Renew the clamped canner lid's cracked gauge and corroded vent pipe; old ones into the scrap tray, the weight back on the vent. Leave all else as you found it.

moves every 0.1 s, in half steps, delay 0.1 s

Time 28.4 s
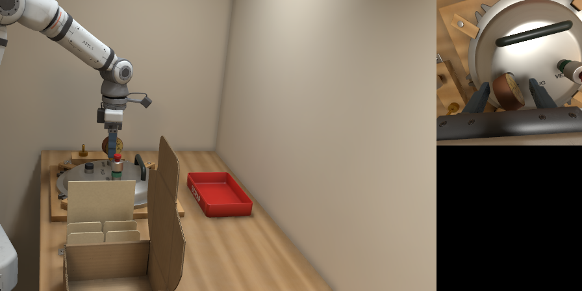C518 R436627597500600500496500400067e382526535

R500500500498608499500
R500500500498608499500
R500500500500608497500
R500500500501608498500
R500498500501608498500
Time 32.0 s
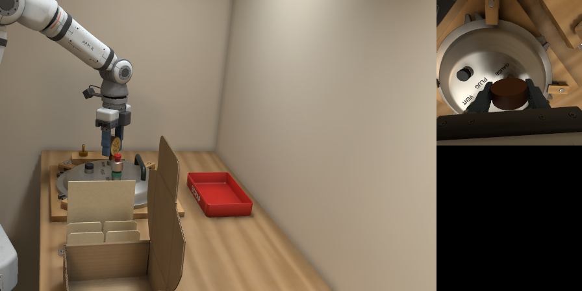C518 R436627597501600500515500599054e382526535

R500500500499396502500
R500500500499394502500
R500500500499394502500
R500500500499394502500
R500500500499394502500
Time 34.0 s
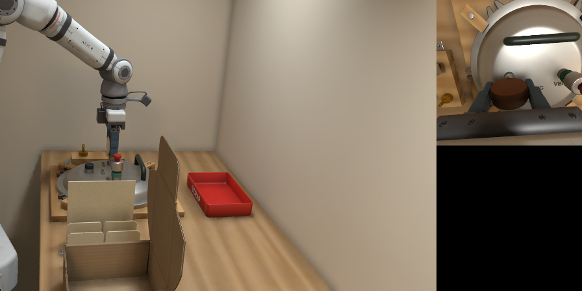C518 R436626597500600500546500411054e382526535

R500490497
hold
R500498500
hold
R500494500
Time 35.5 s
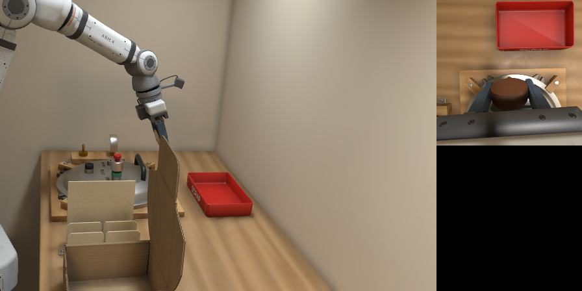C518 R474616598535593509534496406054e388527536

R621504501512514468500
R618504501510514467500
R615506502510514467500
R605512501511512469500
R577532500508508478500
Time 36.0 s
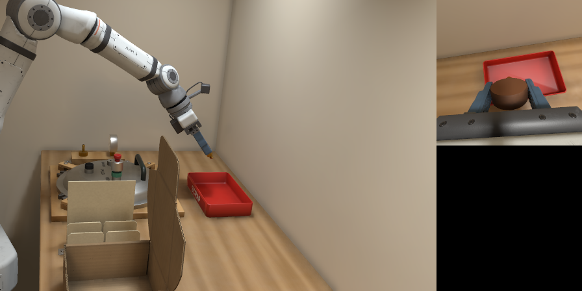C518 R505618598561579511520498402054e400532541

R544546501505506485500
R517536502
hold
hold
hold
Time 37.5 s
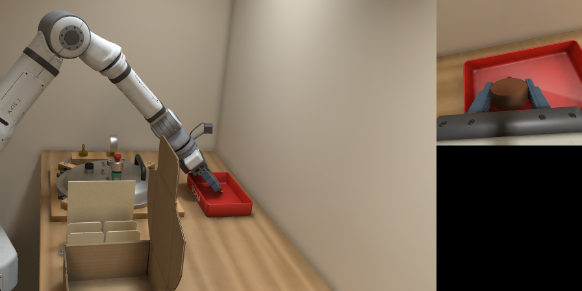C518 R512644599567573512517500401054e414542550

hold
R500500500500500500517
hold
hold
hold
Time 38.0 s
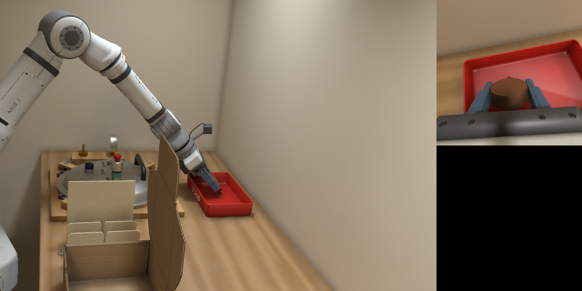C518 R512644599567573512517500401064e414542551

hold
hold
hold
hold
R498468499
R494438500499500502500
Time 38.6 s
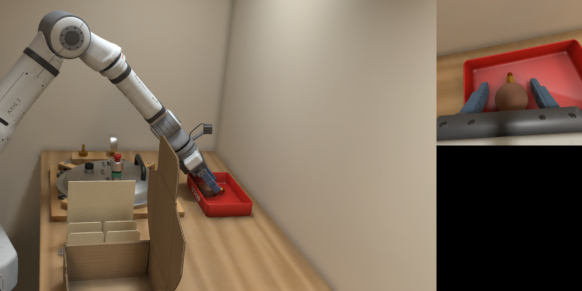C518 R512642599567573512517500401071e414542550

R473424513498498506500
R448436529497498513500
R424454542496496520500
R408472548495496524500
R402482550493496526500
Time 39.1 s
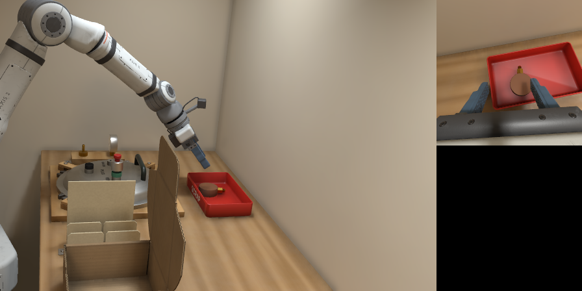C518 R497628607557581511520499402071e402535547

R400484551493496526500
R400484551493496526500
R402484552493496526500
R402482552493496526500
R400482551493496526500
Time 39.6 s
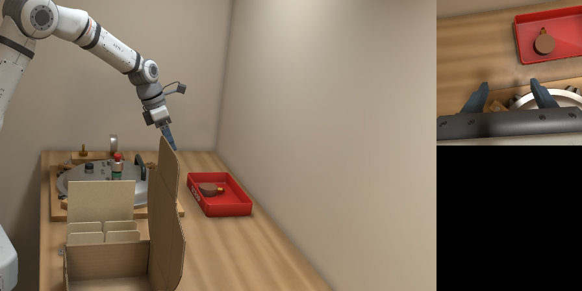C518 R471623620537593507524498403071e395533550

R400482551493496526500
R400484551493496526500
R402484550493496526500
R402484550493496526500
R403484551493496526500
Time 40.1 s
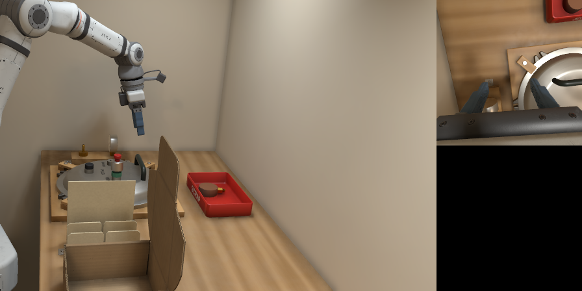C518 R444618633514599503529499404071e390534556

R408492548495496524500
R433518535497498519500
R462540520498498511500
R482534508
R495514503
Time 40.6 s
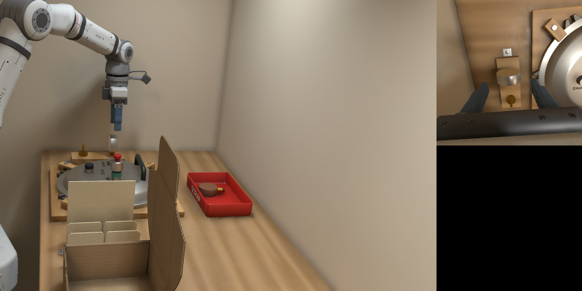C518 R429623641500600500532500405071e389537562

hold
hold
hold
hold
R497524497500502500500
R494550495
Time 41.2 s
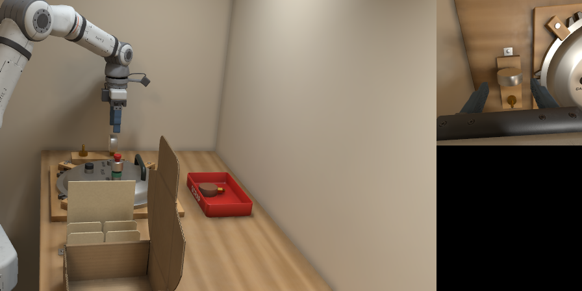C518 R429623641500600500531500405071e389537562

R494562495500502500500
R497556497
R498544499
R498534499
R500524500
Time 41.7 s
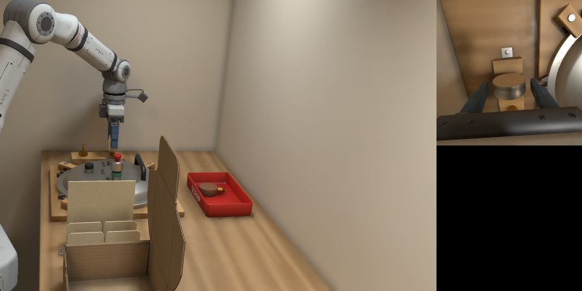C518 R428637640500600500530500405071e391539565

R500518500
R500510500
hold
hold
R500498500
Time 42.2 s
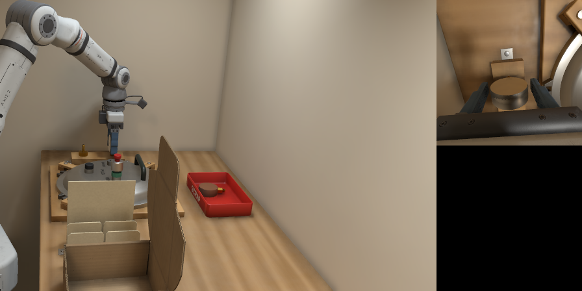C518 R428640640500600500530500405071e391540566

R501496498
hold
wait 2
R500500500500500500460
R500500500500500500460
R500500500500500500460
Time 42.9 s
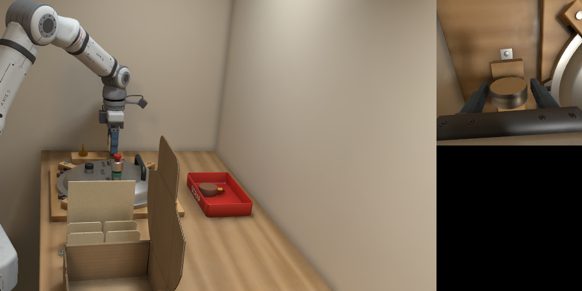C518 R428640640500600500530500405066e391540566

R500500500500500500460
R500500500500500500460
R500500500500500500490
R500500500500500500490
R500500500500500500490
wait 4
R500486500
R500470500
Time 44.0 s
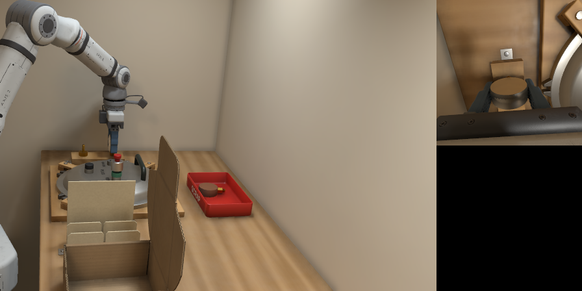C518 R428640640500600500530500405054e391540566

R501452493
R503442481
R508440457
R512444431
R515452412
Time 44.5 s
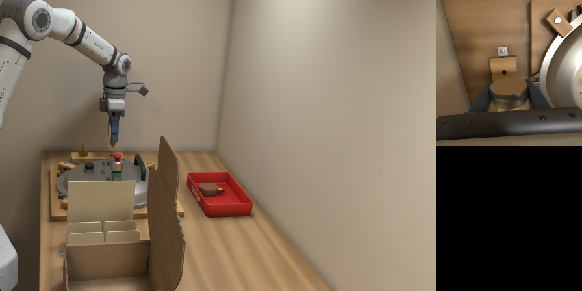C518 R429627634500600500530500405054e388534556

R516456405
R516458405
R516458405
R515462407
R515472412
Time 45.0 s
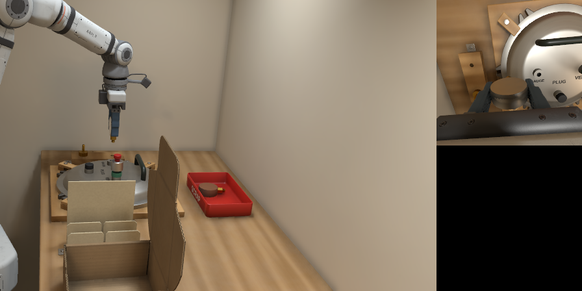C518 R434616610500600501530500405054e381526537

R512502434
R507530458499500502500
R503528481
hold
R500500500
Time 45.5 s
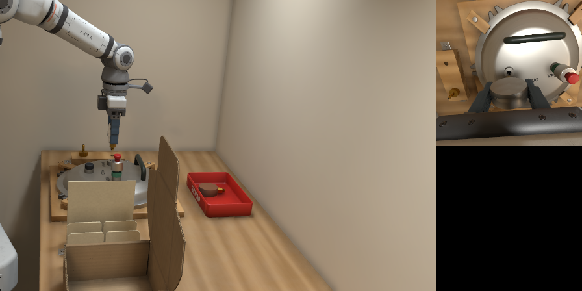C518 R436618597500600500530500405054e380525532

hold
hold
hold
R498520499
R497538500
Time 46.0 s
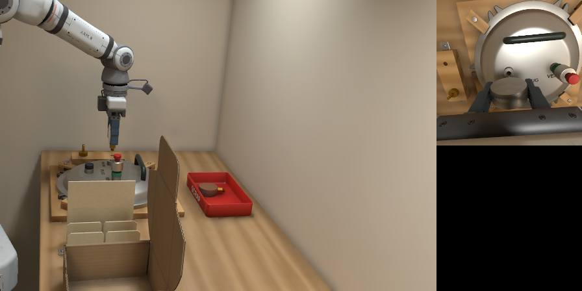C518 R436619597500600500530500405054e380525532

R497538500
R499526502
R500518500
R500516500
hold
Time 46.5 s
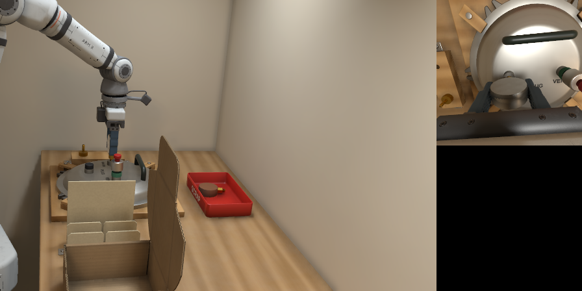C518 R436627597500600500530500405054e382526535

hold
R499504502500542500500
R499504502501586498500
R499504502501608498500
R499504502501610498500
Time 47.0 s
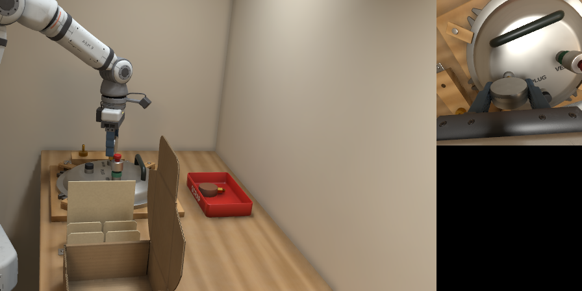C518 R436627597500600500492500400054e382526535

R500504500501610498500
R498504499501610498500
R498502499500610497500
R498502499500610497500
R498502499500610497500
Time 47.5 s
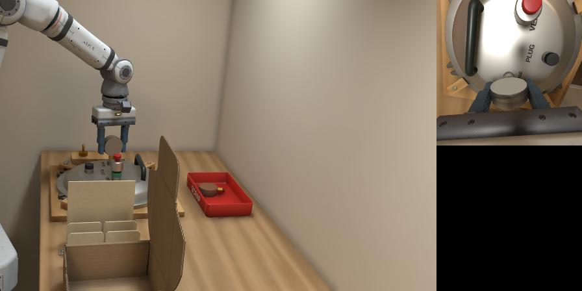C518 R436627597499600499408499461054e382526535

R498502499501610496500
R498502499501610496500
R498502499501610496500
R497502497500612494500
R497502497498612496500
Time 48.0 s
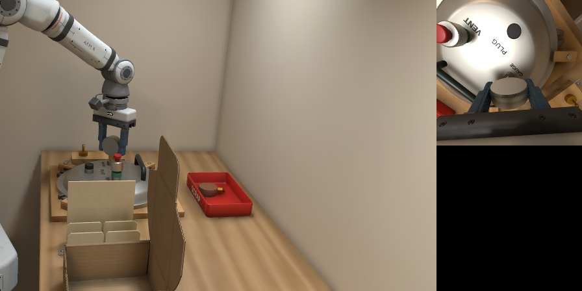C518 R436627597498600501417498555054e383526535

R497502497498610496500
R496500499495610496500
R496500499495610496500
R496500499497610497500
R496500499496610499500
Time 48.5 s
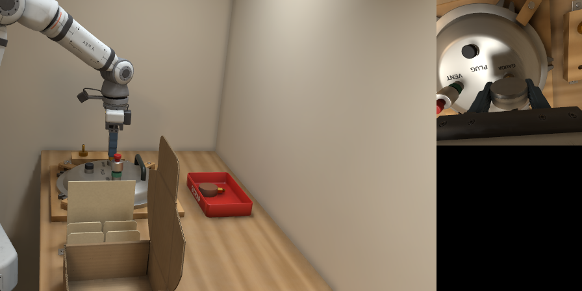C518 R436627597500600502490498599054e382526534

R494500500496610499500
R494500500496610499500
R494500500497610500500
R494500500497610500500
R496500502499610502500
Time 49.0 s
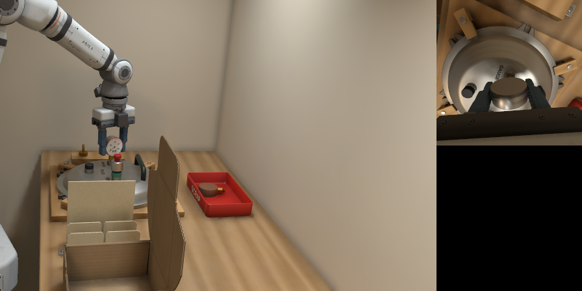C518 R436627597501600501583499555054e382526534

R496500502500610500500
R496500502500610500500
R496500502500610500500
R497498503500604500500
R497498503500568500500
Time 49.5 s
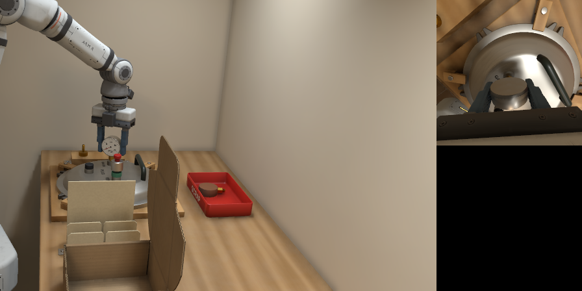C518 R436627597500600500596500471054e382526535

hold
hold
hold
R499500502500500500513
hold
hold
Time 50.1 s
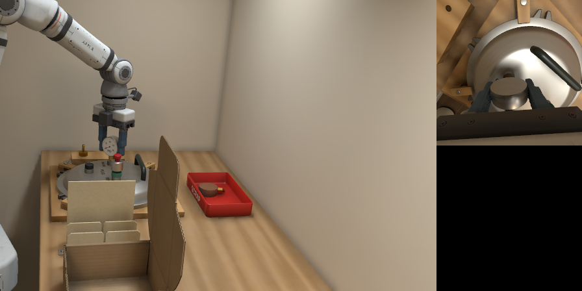C518 R436627597500600500588500453058e382526535

R499498502
hold
hold
R500500500500478500500
R501500498500436500500
R501500498500404500500
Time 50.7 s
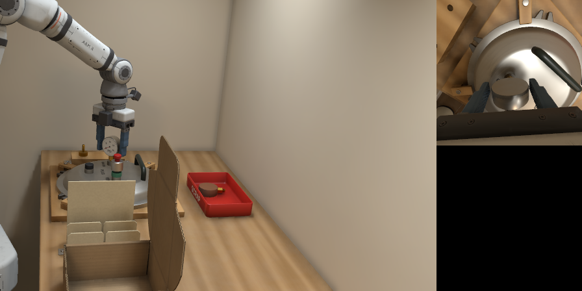C518 R435627597500600500593500463067e382526535

R500498500499392502500
R500498500499392502500
R500500500500392503500
R500500500500392503500
R500500500500392500500
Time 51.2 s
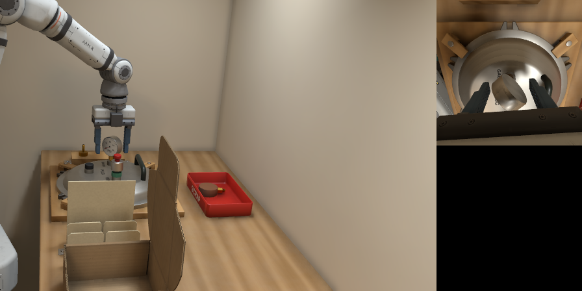C518 R436627597500600500583500555067e382526535

R500500500500392500500
R498500499500392503500
R500500500500392503500
R503500500499392502500
R501498498500392500500
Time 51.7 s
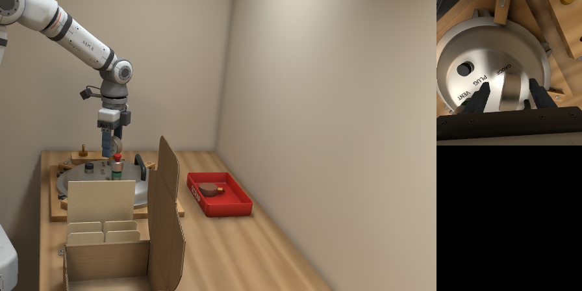C518 R436627597500600500500500600067e382526535

R500500500499390502500
R500500500499390502500
R500500500499392502500
R500500500500392503500
R500500500500392503500
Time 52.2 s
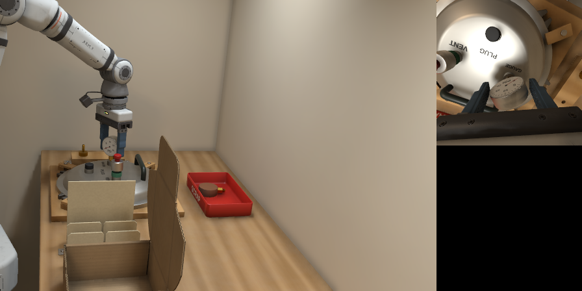C518 R436627597500600500417500556067e382526535

R500500500502392501500
R500498500500392500500
R500498500500392500500
R500500500499392502500
R501500498499392502500
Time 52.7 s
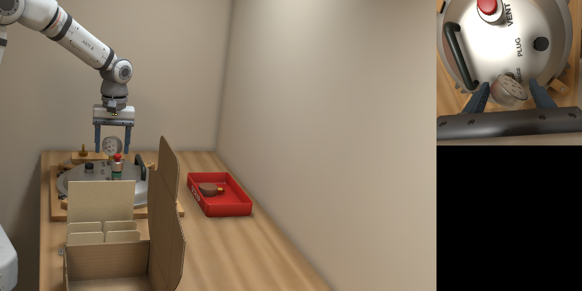C518 R436627597500600500408500462067e382526535

R501500498499392502500
R500500500502414501500
R500500500502456501500
R500500500500488500500
R500500500
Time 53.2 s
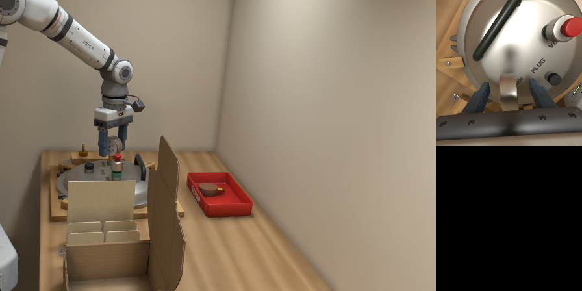C518 R436627597500600500453500412067e382526535

hold
R500498500500502500460
R500500500500500500460
R500500500500500500460
R498500499500500500460
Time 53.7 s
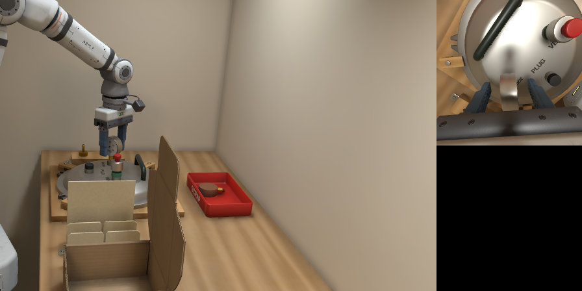C518 R436627597500600500453500412054e382526535

R500498500500500500460
R500500500500500500460
hold
hold
hold
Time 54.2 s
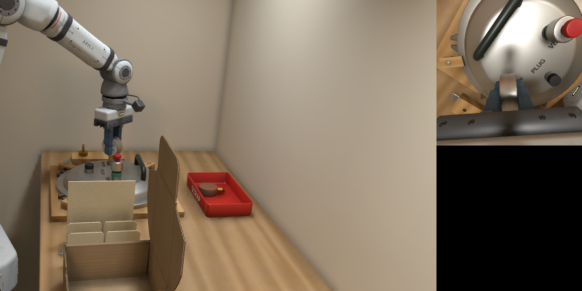C518 R436627597500600500452501412021e382526535

hold
R500500500500524500500
R500500500500566500500
R500500500498596499500
R500500500498606499500
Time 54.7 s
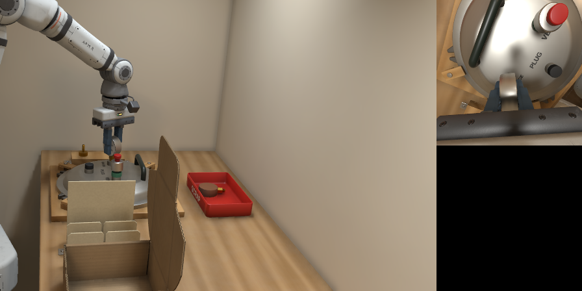C518 R436627597500600500422500438021e382526535

R500500500498608499500
R500500500498608499500
R500500500498608499500
R500500500500608497500
R500500500500608497500
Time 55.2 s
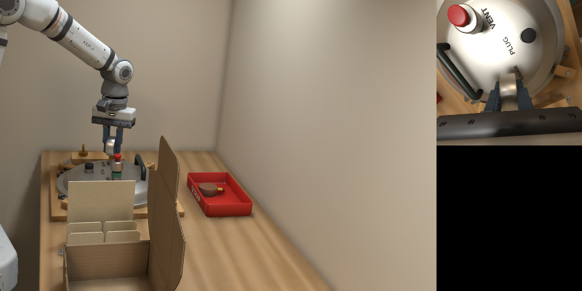C518 R436627597499600501402499520021e382526535

R500500500498610499500
R500500500498610499500
R500500500498608496500
R500500500497608497500
R500500500497608497500
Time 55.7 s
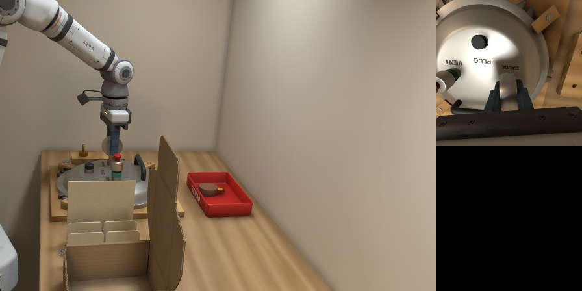C518 R436627597499600501472499596021e382526535

R500500500497608497500
R501500498497608497500
R501500498497608497500
R501500498497608497500
R501500498497608497500
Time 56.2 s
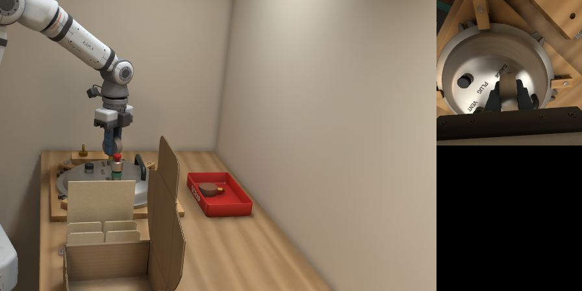C518 R436627597499600502556499583021e382526534

R501500498497610497500
R501500498497610497500
R501500498496608499500
R501500498496608499500
R501500498496608499500
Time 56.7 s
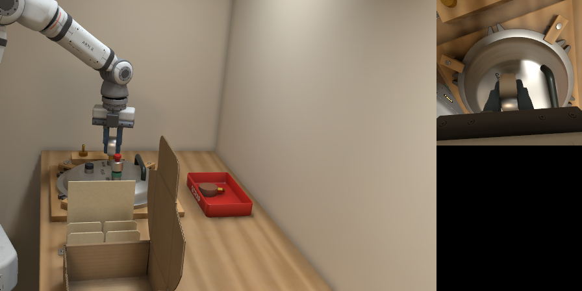C518 R436627597500600502599500489021e382526534

R501500498496586499500
R500500500496544499500
hold
hold
R500500500497500500540
R500500500497500500540
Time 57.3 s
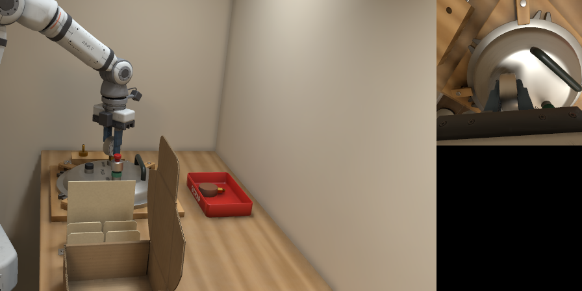C518 R436627597500600501588501452021e382526534

R500500500497500500540
R500500500497500500540
R498500499497500500532
hold
R500500500500498500500
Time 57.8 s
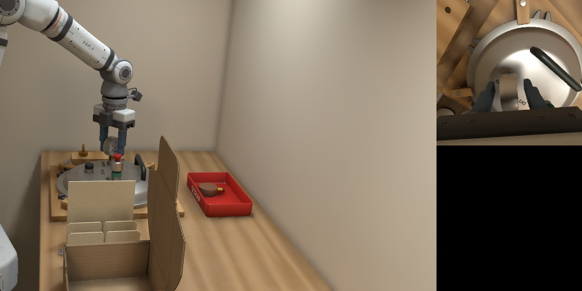C518 R436627597500600500588500452058e382526535

hold
R501500498500492500500
R501500498500458500500
R500498500500418500500
R500498500499396502500
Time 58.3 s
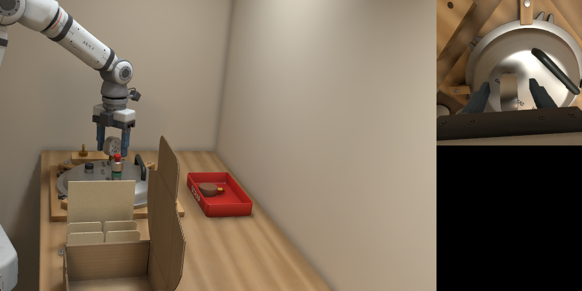C518 R436627597500600500596500471067e382526535

R498500499500392503500
R500500500500392503500
R500500500500392503500
R500500500500392500500
R500500500500392500500
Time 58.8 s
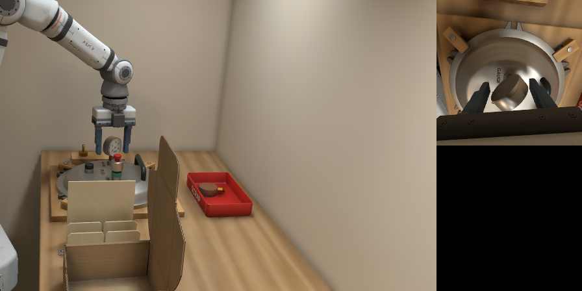C518 R436627597500600500577500563067e382526535

R498498499499392502500
R500500500499392502500
R500500500500390503500
R500500500500390503500
R500500500499392502500
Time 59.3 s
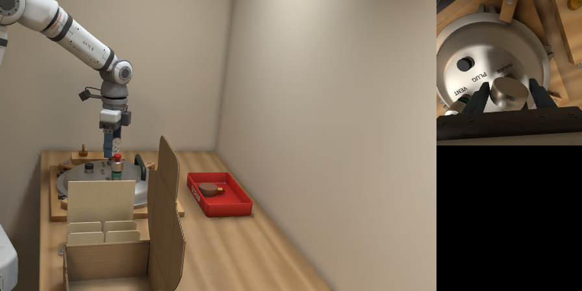C518 R436627597500600500490500599067e382526535

R500500500500392500500
R500498500502392501500
R500498500500392503500
R500500500499392502500
R500500500499392502500
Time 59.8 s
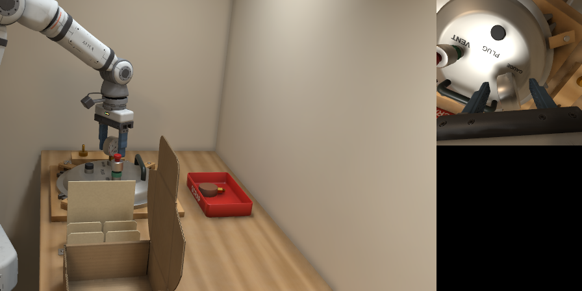C518 R436627597500600500412499547067e382526535

R500500500500392500500
R500500500500392500500
R498500499499392502500
R500500500499392502500
R500500500500392503500
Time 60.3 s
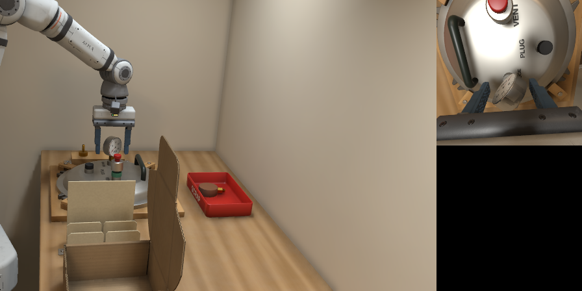C518 R436627597500600500412500453067e382526535

R500498500502398501500
R500498500500434500500
R500500500
hold
hold
